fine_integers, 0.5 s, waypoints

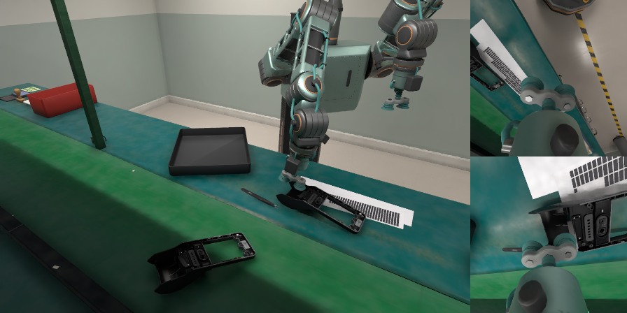R 579 -350 63, -12 -11 -99, 73 66 -16, 40. L 528 -37 234, 0 0 -100, 0 100 0, 40. Camera 1169 -626 519, -85 17 -50, 21 98 -2
57887,-35030,6312,-12474,-27999,2255,4000,52799,-3718,23366,7,-31409,-15,4000

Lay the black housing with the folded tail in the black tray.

56198,-35972,6354,-12342,-27739,2927,4000,52799,-3702,23369,7,-31416,-8,4000
